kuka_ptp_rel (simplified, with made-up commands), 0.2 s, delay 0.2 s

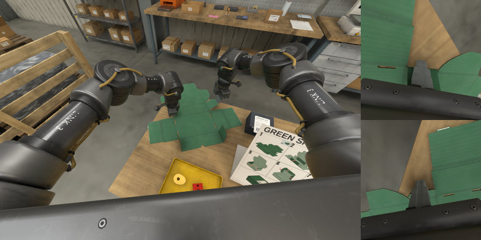R joints 90 17 -124 50 -63 19 30, 658 -299 51, 1 -3 -100, -99 -14 0, 0. L joints 86 -11 -125 56 -59 1 81, 614 8 14, 22 7 -97, 96 14 23, 0. Torso joints 795. Base. Head -5 55. Camera 120 -7 640, 57 -5 -82, -9 -100 0

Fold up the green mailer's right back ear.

R: PTP_REL {A1 0.97, A2 3.09, A3 3.25, A4 8.00, A5 1.39, A6 -5.90, A7 4.40}
L: PTP_REL {A1 0.07, A2 0.20, A3 0.08, A4 0.38, A5 -0.02, A6 -0.19, A7 0.11}
L: GRIP(0.5)
